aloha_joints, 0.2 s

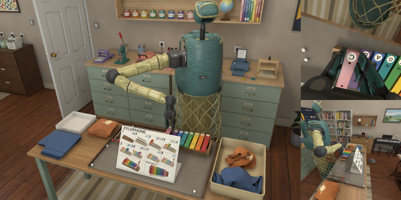R joints 77 70 72 141 64 75 94, 401 -263 126, -1 0 -100, 32 95 0, 32. Torso joints 783. Base. Camera 2045 -275 1266, -87 -7 -48, -6 100 -5
[1.338, 1.219, 1.251, 2.455, 1.113, 1.313, 1.635, 0.29, 0.783, 0.000, 0.000, 0.000]

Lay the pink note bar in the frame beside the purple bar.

[1.332, 1.214, 1.245, 2.452, 1.101, 1.309, 1.640, 0.00, 0.783, 0.000, 0.000, 0.000]
